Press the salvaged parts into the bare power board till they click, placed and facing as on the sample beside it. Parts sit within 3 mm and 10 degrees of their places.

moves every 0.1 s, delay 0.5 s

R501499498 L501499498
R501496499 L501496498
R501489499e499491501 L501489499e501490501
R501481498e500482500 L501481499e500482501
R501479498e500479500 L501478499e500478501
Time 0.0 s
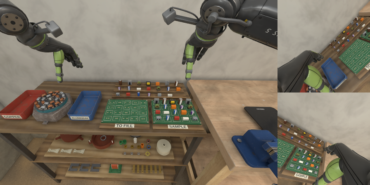C539 R546555349500600500520500598096t515488623i521606624m504606625r487607622l472604602e600527279 L437561354501600500478501402096t515512623i521394624m504394625r487393622l472396602e386522269 E513538

R501485499e500484501 L501484498e500483501
R501492499 L501491498
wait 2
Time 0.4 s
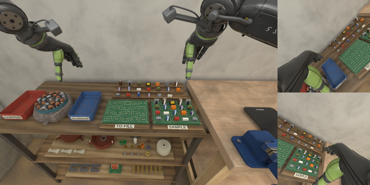C539 R546555349500600499520500598096t515488623i521606624m504606625r487607622l472604602e600528280 L437560354501600500478500402096t515512623i521394624m504394625r487393622l472396602e386523269 E513538

hold
hold
hold
L501499499 B503503507
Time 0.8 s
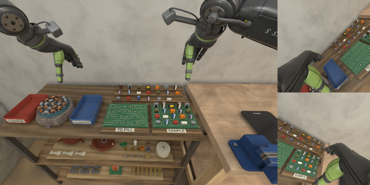C539 R546556349500600499520500598096t515488623i521606624m504606625r487607622l472604602e600527279 L437561354501600500478500402096t515512623i521394624m504394625r487393622l472396602e386522268 E513538

B509508519
B516514535
B521520548
B526525559
B529528567
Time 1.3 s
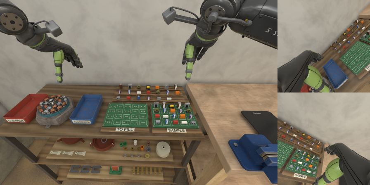C539 R546555349500600500520500598096t515488623i521606624m504606625r487607622l472604602e600527279 L437561353501600500478500402096t515512623i521394624m504394625r487393622l472396602e386522268 E513538

B531530572
B532531573
B531530571
B528528566
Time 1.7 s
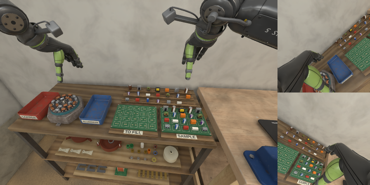C539 R546555350500600500520500598096t515488623i521606624m504606625r487607622l472604602e598527281 L437560354500600501478501402096t515512623i521394624m504394625r487393622l472396602e385522270 E513538

B525524558
B521519547
B515514533
B508508519
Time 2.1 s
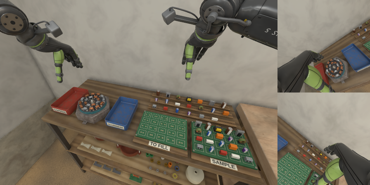C539 R546555349500600499520501598096t515488623i521606624m504606625r487607622l472604602e599526279 L437561353501600500478500402096t515512623i521394624m504394625r487393622l472396602e386522268 E513538

hold
hold
hold
hold
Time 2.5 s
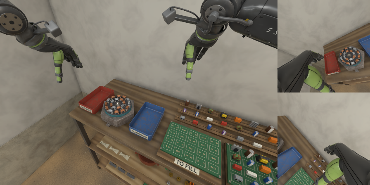C540 R546555349501600499520501598096t515488623i521606624m504606625r487607622l472604602e601526278 L437561353501600500478500402096t515512623i521394624m504394625r487393622l472396602e387522267 E513538

hold
hold
hold
hold
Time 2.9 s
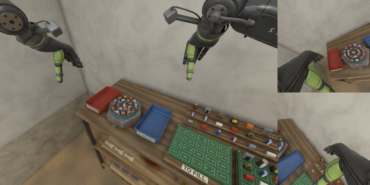C539 R546555349500600500520500598096t515488623i521606624m504606625r487607622l472604602e601526278 L438561353501600500478501402096t515512623i521394624m504394625r487393622l472396602e387522268 E513538

hold
R501499498 E494501
E473503
E441506
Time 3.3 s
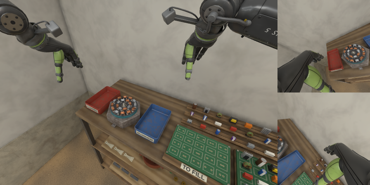C539 R546555349500600499520501598096t515488623i521606624m504606625r487607622l472604602e600527279 L437561354501600500478500402096t515512623i521394624m504394625r487393622l472396602e386522268 E513538

E407509
L501499499 E380511
E366513
E366513
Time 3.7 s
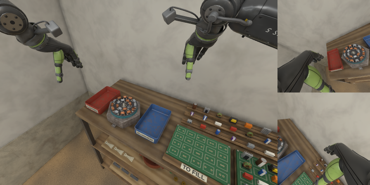C539 R545555349500600500520500598096t515488623i521606624m504606625r487607622l472604602e599527280 L436561353501600500479500402096t515512623i521394624m504394625r487393622l472396602e386522268 E512538

E381511
E410508
E447505
hold
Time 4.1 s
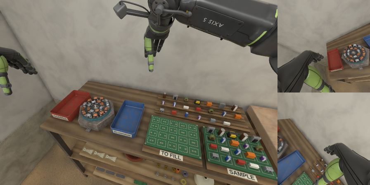C541 R504555357501600500487500599096t515488623i521606624m504606625r487607622l472604602e577526308 L399560325501600500511500401096t515512623i521394624m504394625r487393622l472396602e379522228 E494540

hold
hold
hold
hold
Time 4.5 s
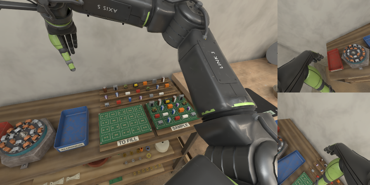C544 R439553339501600500439500579096t515488623i521606624m504606625r487607622l472604602e527525335 L364559260500600501560500420096t515512623i521394624m504394625r487393622l472396602e396521166 E463543

hold
hold
Ri499500500m500491500r500498500
Ri497500500m500470494r500475500l501490505
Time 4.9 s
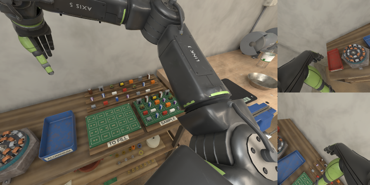C545 R429553333501600500432500574096t515488623i521606624m504606625r487607622l472604602e517525336 L362559248500600501567500425096t515512623i521394624m504394625r487393622l472396602e402520157 E458543

Ri495500500m501447474r501445484l504460505
Ri495500500m502449453r502441459l507438483
Rm502470457r502462446l506448457
Rr502487462l503475456
Rl500497473
Rr500500496l500500493
Rm500500499r500500498l501500498
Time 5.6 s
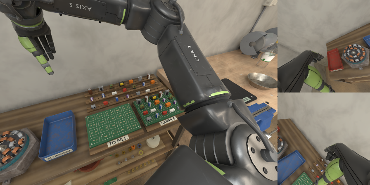C545 R429553333501600500432500574080t515488623i517605624m505562610r488564615l474577610e517525336 L362559248500600501567500425096t515512623i521394624m504394625r487393622l472396602e402520157 E458543

Rl501500498
R501501499498500501500l501500498
R500503496494501503500
R499506493489503505500l500501499e503505503
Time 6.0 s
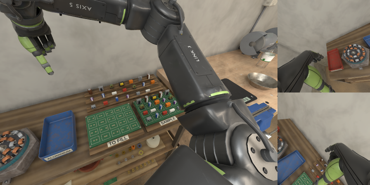C545 R429553333501600500432500574072t515488623i515605624m506544575r490540568l478538562e517525336 L362559248500600501567500425096t515512623i521394624m504394625r487393622l472396602e402520157 E458543

R498508491484504506500e505505504
R496508488480505508500e506508506
R495507485475507510500e508510507
R495506484470509511500e510513508
R494503483466511511500e511516509
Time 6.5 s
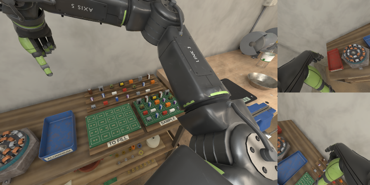C545 R429554332498600494433503574072t515488623i515605624m506544574r490540566l479538560e518526337 L362559248500600501567500425096t515512623i521394624m504394625r487393622l472396602e402520157 E458543

R494497484461514511500e513517509
R494491487456517511500e516518509
R495485492452520510500e518520509
R495478500448523509500e519520508
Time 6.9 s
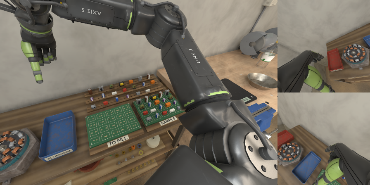C545 R426558325484591463439520576072t515488623i515605624m506544574r490540566l479539559e521529339 L362559248500600501567500425096t515512623i521394624m504394625r487393622l472396602e402520157 E458543

R497474512444525508500e521523508
R499473525440526507500e522524507
R502473539437527505500e524522505
R507478553434527504500e526520503
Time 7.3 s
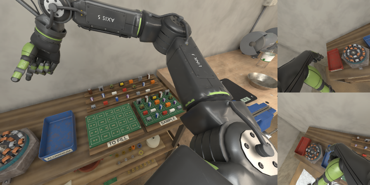C545 R421555317459551425450556566072t515488623i515605624m506544574r490540566l479539559e527536343 L362559248500600501567500425096t515512623i521394624m504394625r487393622l472396602e402520157 E458543

R513485566432528504500
R520497576430528503500
R528510582429528504500
R536524585429529505500
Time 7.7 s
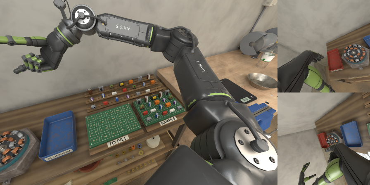C545 R418541324428480433459590517072t515488623i515605624m506544574r490540566l479539559e536545346 L362559248500600501567501425096t515512623i521394624m504394625r487393622l472396602e402520157 E458543

R545537583430529507500
R554549577432530508500
R561559568434531509500
R566566556437533510500
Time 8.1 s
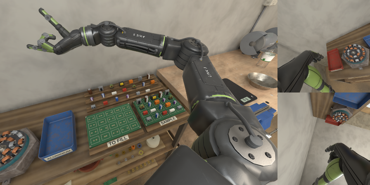C545 R423535357417446512449568448072t515488623i515605624m506544574r490540566l479539559e547553347 L362559248500600501567500425096t515512623i521394624m504394625r487393622l472396602e402520157 E458543

R569570541440534511500
R570569527445534511500
R570565515450534510500
R567560504455533509500
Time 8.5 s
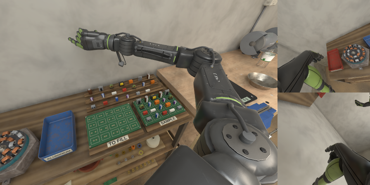C545 R444555395442494581419497442072t515488623i515605624m506544574r490540566l479539559e560560345 L362559248500600501567500425096t515512623i521394624m504394625r487393622l472396602e401520156 E458543

R562553494460532508500
R555546487465530506500
R549538484469527504500
R542530483474524503500
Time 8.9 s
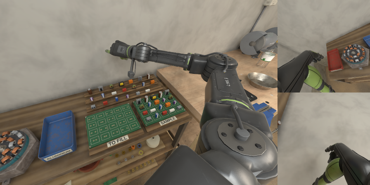C545 R474588412480562576409459509072t515488623i515605624m506544574r490540566l479539559e572563341 L362559248500600501567500425096t515512623i521394624m504394625r487393622l472396602e401520157 E458543

R534523483479520502500
R526517485484516502500
R519511488488512501500
R513506491493508500500
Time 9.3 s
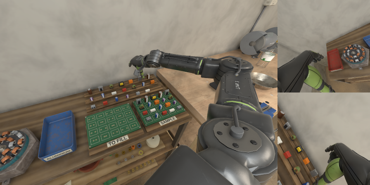C545 R500612408498594534432474568072t515488623i515605624m506544574r490540566l479539559e582564336 L362559248500600501567500425096t515512623i521394624m504394625r487393622l472396602e401520157 E458543

R506502495497504500500
hold
hold
hold
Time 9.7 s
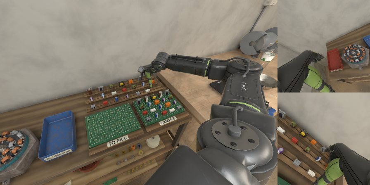C545 R514622400500600505455496589072t515488623i515605624m506544574r490540566l479539559e587563333 L362559248500600501567500425096t515512623i521394624m504394625r487393622l472396602e401520157 E458543

hold
hold
R501497498
hold
R500497499
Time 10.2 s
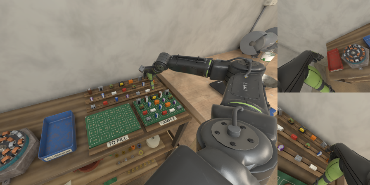C545 R517624399500600500460500592072t515488623i515605624m506544574r490540566l479539559e588563332 L362559248500600501567500425096t515512623i521394624m504394625r487393622l472396602e401520157 E458543

hold
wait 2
R500499498t500504501i500492501
R500500498500499500500t500512502i500483502
R500504497t500511501i500484501
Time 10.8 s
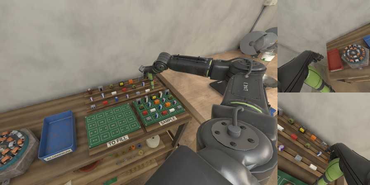C545 R517623398500600500460500592072t515488623i515605624m506544574r490540566l479539559e588563332 L362559248500600501567500425096t515512623i521394624m504394625r487393622l472396602e401520157 E458543

R499509496500499499500t500513500i500487500
R499516496t500510500i500488500
R500520498500499500500t500511500i500487500
R500514498t500512500i500488500
Rt500511500i500495500
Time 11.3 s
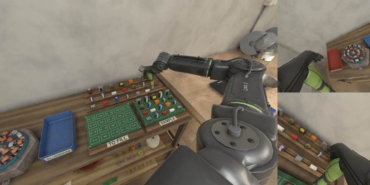C545 R516623398500600500459500591063t515492624i515597625m506544574r490540566l479539559e588563332 L362559248500600501567500425096t515512623i521394624m504394625r487393622l472396602e401520157 E458543

Rt500510500i500495500
Rt500509500
Rt500509499i501487498m500500499r500500499l500500499
Rt500501500i500499500m500499500r500501500l500500501
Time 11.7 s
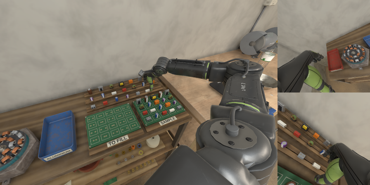C545 R516630397500600500458500591039t515507625i515579625m506544574r490540566l479539559e587564333 L362559248500600501567500425096t515512623i521394624m504394625r487393622l472396602e401520157 E458543

R501501500t500503499i500497499m500500499l501500500
R501506500t500503500i499499501m500500501r500500501l500500501
R501511500
R501512499t500503501
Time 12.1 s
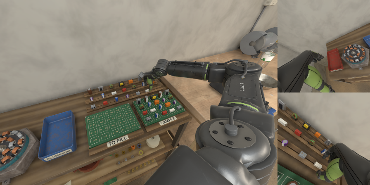C545 R516631397500600500458500591023t515520625i515572625m506544574r490540566l479539559e587564333 L362559248500600501567500425096t515512623i521394624m504394625r487393622l472396602e401520157 E458543

R500511499t500504500i501495500
R500507499t500505500i501494500
R500503499t500505500
Rt499504500i500495500
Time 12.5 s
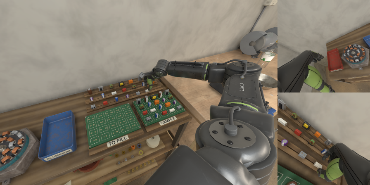C545 R516632397500600500458500591015t515525624i515567625m506543574r490541566l479539560e587565333 L362559248500600501567500425096t515512623i521394624m504394625r487393622l472396602e401520157 E458543

R501500499t499504500i500495500
R501499499t500505500i501494500
R501498499t500503500i500499500
R500494499t500505498i501493497m500500499r500500499l500500499
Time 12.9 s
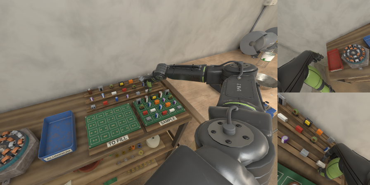C545 R516637398500600500458500591008t515529624i516562626m506543574r490540566l478539560e586566333 L362559248500600501567500425096t515512623i521394624m504394625r487393622l472396602e401520157 E458543

R500488498t501510496i502488495m500500497r500500497l501500497
R498479494t502514495i503484494
R495472487m500500497r500500497
R490469478m500500497r500500497l501500497
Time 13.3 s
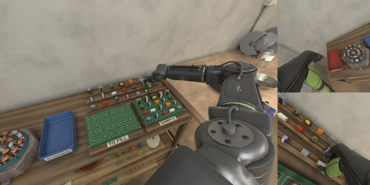C545 R516638398500600500458500591002t515533625i516558626m506543575r490540566l478539560e586566333 L362559248500600501567500425096t515512623i521394624m504394625r487393622l472396602e401520157 E458543

R486472468m500500497r500500497
R483480459500500501500m500500497r500500497
R480489453m500500497r500500497l500500498
R479495451
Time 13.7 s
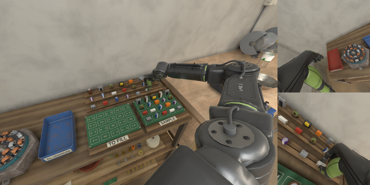C545 R516633396500600500458500591001t515534624i516556625m506544572r490540564l479539558e587565332 L362559248500600501567500425096t515512623i521394624m504394625r487393622l472396602e401520157 E458543

R478498451t502515495i501487495m500500497r500501497l500500498
R479499452
R479500451m500500497l500501498
R479500451
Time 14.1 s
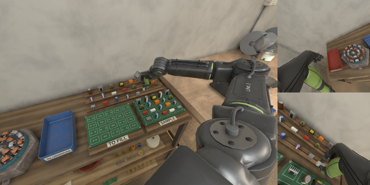C545 R510622384500600500458500591001t515534624i517556625m506544569r490540561l479539555e590562330 L362559248500600501567500425096t515512623i521394624m504394625r487393622l472396602e401520157 E458543

R479503451m500501498r499501499l500501499
R479508451e469516516
R480514453e464518516
R482517459t503514495r500502499l500501500
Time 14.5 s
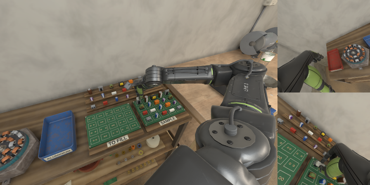C545 R502621363500600500458500591000t515534624i516555625m506544565r491541558l479539553e588564332 L362559248500600501567500425096t515512623i521394624m504394625r487393622l472396602e401520157 E458543

R486518467
R491512477
R496507486
R499503494
